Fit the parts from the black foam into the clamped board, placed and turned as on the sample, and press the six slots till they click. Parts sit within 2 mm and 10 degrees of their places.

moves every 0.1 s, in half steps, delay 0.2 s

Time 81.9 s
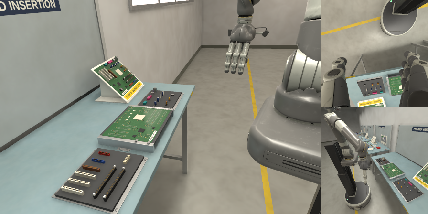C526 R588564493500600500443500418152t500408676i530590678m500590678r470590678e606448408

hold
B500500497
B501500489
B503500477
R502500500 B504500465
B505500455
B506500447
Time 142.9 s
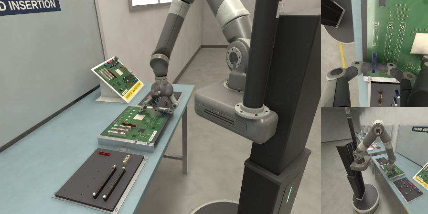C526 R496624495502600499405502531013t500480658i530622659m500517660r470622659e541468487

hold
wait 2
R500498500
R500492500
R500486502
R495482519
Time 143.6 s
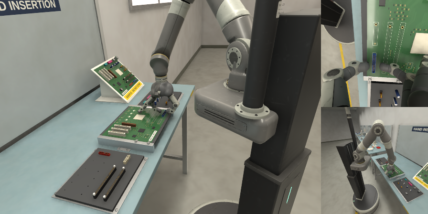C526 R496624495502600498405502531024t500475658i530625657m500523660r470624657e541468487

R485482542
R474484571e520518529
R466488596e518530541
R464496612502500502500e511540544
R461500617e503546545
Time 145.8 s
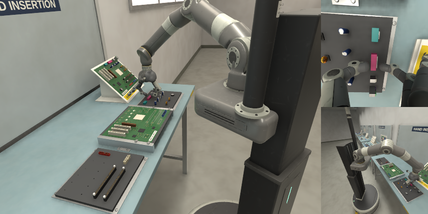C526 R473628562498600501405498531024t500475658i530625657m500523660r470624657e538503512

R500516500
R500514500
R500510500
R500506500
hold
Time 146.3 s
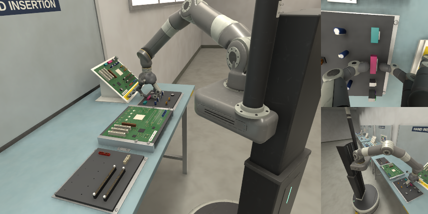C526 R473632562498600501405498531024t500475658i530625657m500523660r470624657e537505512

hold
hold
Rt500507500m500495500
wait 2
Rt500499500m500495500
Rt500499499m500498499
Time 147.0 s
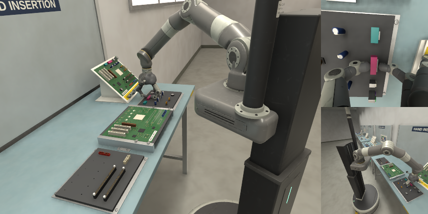C526 R473632562498600501405498531017t500479658i530625657m500520660r470624657e537505512

Rt500501498i500497503m500495497r500496504
R500498500t500503498i500492507r500493506
R500492500t500504499m500495498r500493506
R500484500t500504499i500492507r500492506
R500478500i500491507r500492506
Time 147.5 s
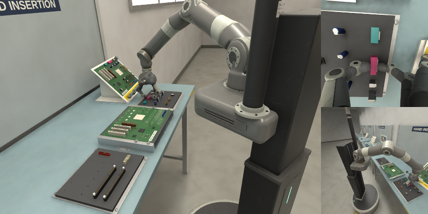C526 R473632562498600501405498531015t500479657i530622660m500517659r470621660e537505512

R495472491i500492506m500495498r500492506e507484497
R488466474i500494504r500492505
R476464449r500492505
R458466420
R449472401i500497502m500494498r500494503
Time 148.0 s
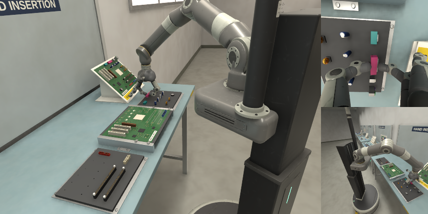C526 R472626560498600501405498532014t500480658i530610669m500518660r470610669e538501511

R447478392i500495503r500495503
R445486390
R445492388i500498501m500494497r500496502e463478466
R445496388i500498501r500498501
R445498390498500500500
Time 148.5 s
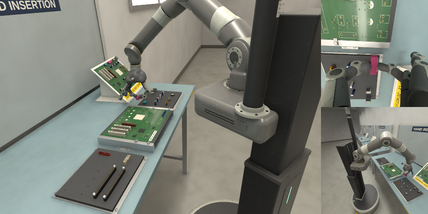C526 R458619533498600501405498532014t500480658i530604672m500517660r470601674e530488500

R448504396i500498501r500498500
R454512408
R466516432
R482520461i500498501r500498501
R492516485
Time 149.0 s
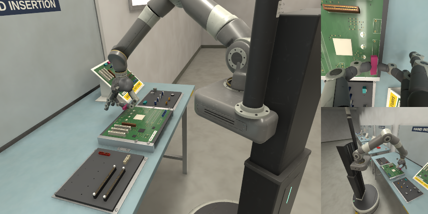C526 R445619506499600501405499532014t500480658i530602673m500517660r470597675e518486490

hold
R500500500
Ri500498501
hold
hold
hold
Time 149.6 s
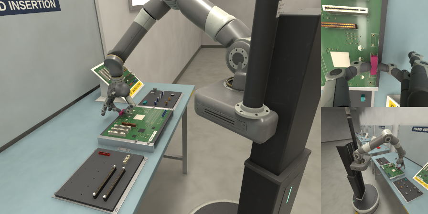C526 R441622498499600500405499532014t500480658i530599675m500517660r470595676e515487488

hold
R502502500508500515500
R504504501511500530500
R506502499507500521500
R502504498
R496508499500500502500
R500508500
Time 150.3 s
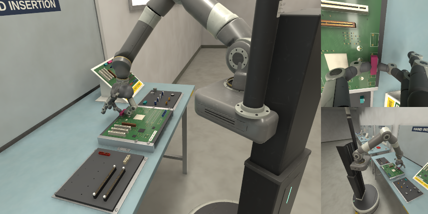C526 R441623498486599505406485531014t500480658i530599675m500517660r470595676e518482487

R502506500
R500506500
R500506500
R500506500
R502504500i500501499m500496499r500502499
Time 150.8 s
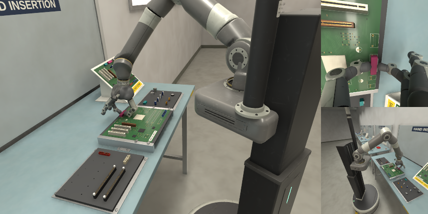C526 R441625498484599505407483531014t500480658i530599675m500517660r470595676e517483487

Ri500502498r500505498
Rr500506497
Ri500503498r500506497
hold
R502498500
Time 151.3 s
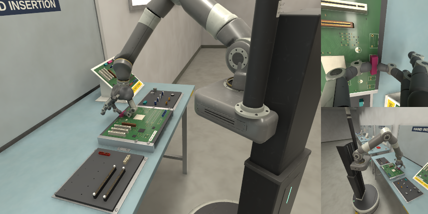C526 R441625498484599506407483531012t500481657i530600674m500516659r470599675e517483487

R502492500
R502488500e510496504
R502490500t500503499i500499501m500495498r500498501
Ri500497502r500497502
R500498500t500504499i500495502r500495502
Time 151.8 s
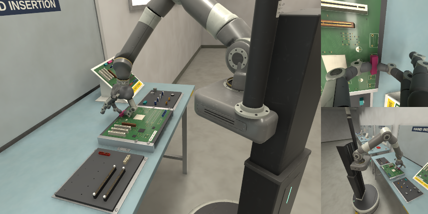C526 R441624498484599505407483531012t500481657i530602673m500516660r470602673e518483487

hold
Ri500496502m500494498r500496501
hold
hold
R502502500506500515500i500498501m500494497r500499501
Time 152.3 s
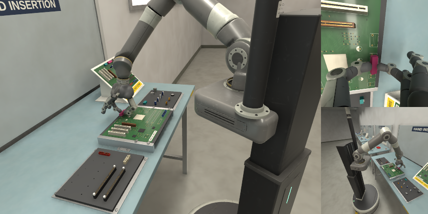C526 R441623498484599505407483531011t500481658i530597675m500516660r470597675e519482488

R502502500512500528500e501466468
R505500497510500528500
R503500494507500521500
R500500498505500517500
R500500498502500511500
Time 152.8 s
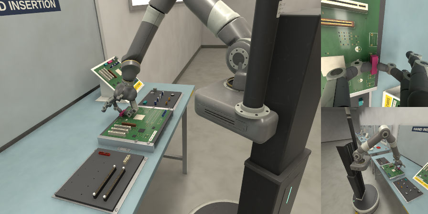C526 R441623499469595511410467530011t500481658i530595676m500516660r470595676e518477482

R500504502
R499506504
R499508504
R499510504
R497512504
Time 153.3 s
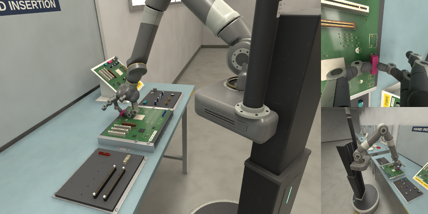C526 R441623498462592513413460529011t500482658i530595676m500516660r470595676e513473471

R497514504t500501499i500502499m500494497r500501499
R497516504t500502500i500504498r500503498
R497516504t500502500i500502499r500502499
hold
Ri500498501r500499501
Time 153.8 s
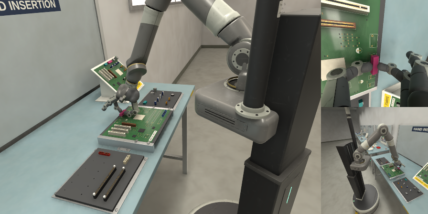C526 R442623498463592513413460529011t500483656i530596676m500517661r470596676e513474472

hold
hold
R497510506
R497502506
R497500504
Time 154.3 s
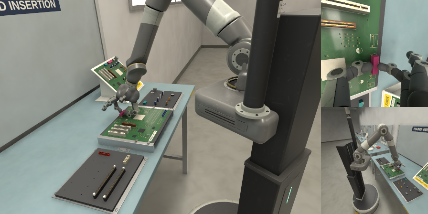C526 R442623498463592513413461529011t500483657i530596676m500518661r470596676e513474473

R497498504
R497498504
hold
hold
hold
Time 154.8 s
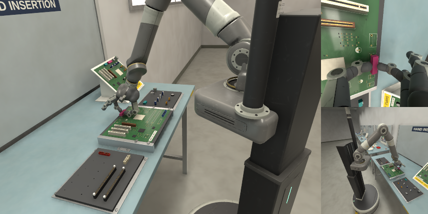C526 R441623498462592513413460529011t500482658i530595676m500517660r470596676e513473472

hold
R502504498501500506500
R502504498504500513500e455498428
R502504498506500515500
R500506500504500513500
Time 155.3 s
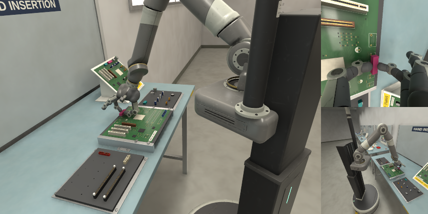C526 R442623498459590513415457529011t500483657i530595676m500517661r470596676e511473468

R498508502503500507500
R498512502
hold
R498514502
R498516502
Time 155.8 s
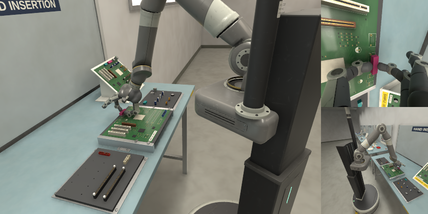C526 R442622498454587516417451527011t500483657i530595676m500517661r470596676e506473459

R498520502
R496522501
R496522501
hold
hold
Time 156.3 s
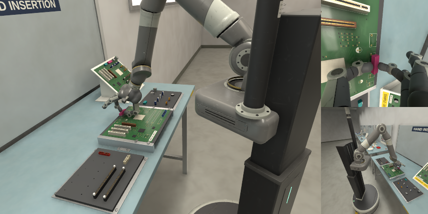C526 R442622498454588516417452527011t500484656i530595676m500518661r470596676e505473459

R496514501
R496508501
R496504501
R496502501
hold
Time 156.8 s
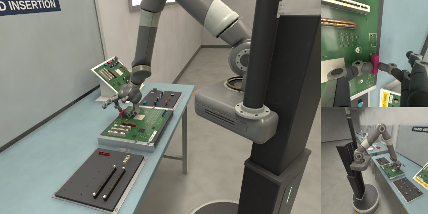C526 R442622498454588516417452528011t500484657i530595676m500518661r470596676e506473459

hold
hold
hold
hold
R502508498504500515500
R502510498508500528500e453528452
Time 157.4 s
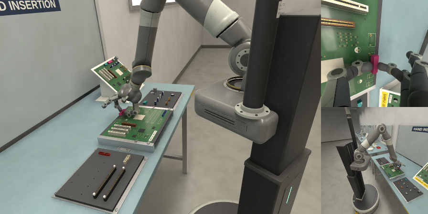C526 R441622498453587516417451527011t500483657i530595676m500518661r470596676e506473458

R504512501510500526500
R499518504508500515500
R497522504
R495524505
R495526505
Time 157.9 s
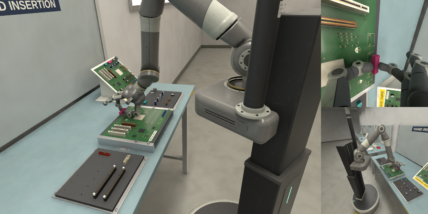C526 R442621498441579520425438525009t500486655i530595676m500518661r470596676e500475451

R493528505
R493528505
R493530505
R493532505
hold
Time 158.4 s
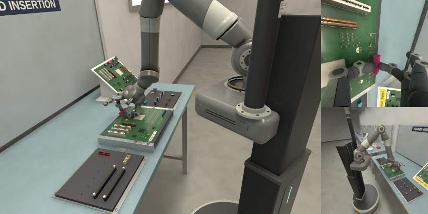C526 R443622498442579520425439525009t500488654i530595676m500519662r470596676e500476451

hold
R491524505
R491516505
R491514505
R493512505
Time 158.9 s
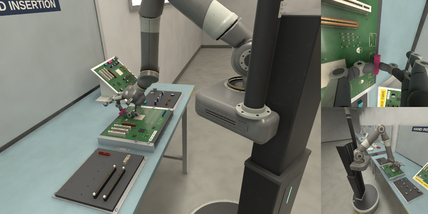C526 R443622498443580520424439525008t500489653i530595676m500520662r470596676e500476451

hold
hold
hold
hold
hold
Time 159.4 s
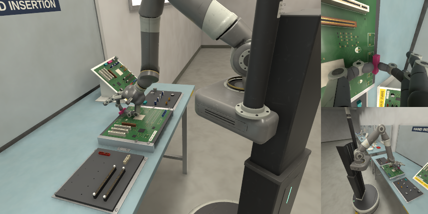C526 R442621498442579520425438525009t500486655i530595676m500519661r470596676e500475451

R495508503500498500500
R498502502497498495500
R502498500494500487500
R506496499493500481500t500501499i500499500r500499500
R505494497495500483500
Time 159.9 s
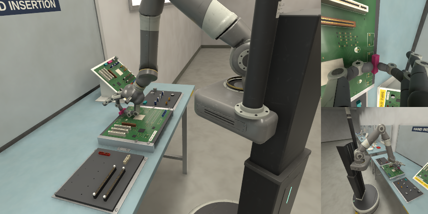C526 R442621498445581518423442526010t500484657i530595676m500517661r470596676e502474452

R502496498496500487500t500504498m500495498
R504500501496500487500
R507506497494498487500
R504502499496498489500
R501496504498500489500
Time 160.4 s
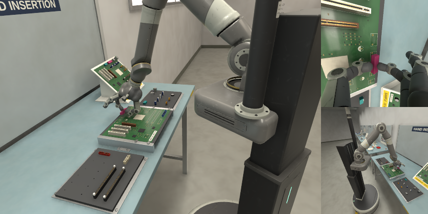C526 R444621497458590514415456528010t500484657i530594676m500517661r470595676e509471460

R500498500496500487500
R501498504496500487500e559530597
R502496502496500487500
R500498498494500487500
R501502494491500482500
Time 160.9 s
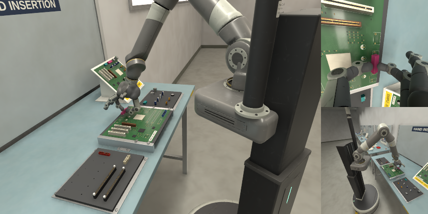C526 R445620498469594511410467529010t500484657i530594676m500517661r470595676e523474483

R504506499491500478500
R504506499493500481500
R503504496494500485500
R501502496497500491500
R500502500
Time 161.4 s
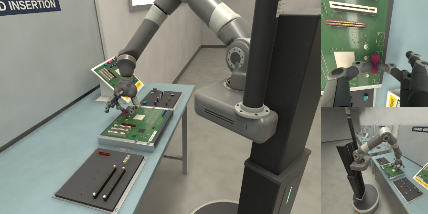C526 R446621497485599505406485531010t500484657i530594676m500517661r470595676e525482492

hold
hold
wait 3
R495500503500500502500
R489502504501500506500
R485504506502500511500
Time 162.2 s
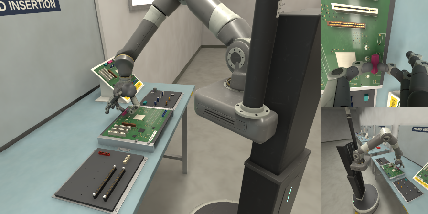C526 R446621497488599504406487531010t500484657i530594676m500517661r470595676e524483493

R483506505504500513500
R485506504502500511500
R488506502501500508500
R493506503501500504500
R500506502
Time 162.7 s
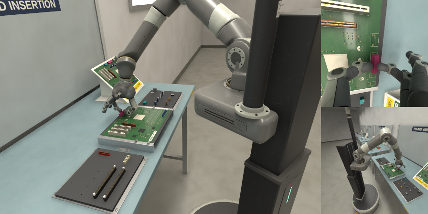C526 R441623498479598506407478531010t500484657i530594676m500517661r470595676e524483492

R500506500
R500504500
hold
R500500500
hold
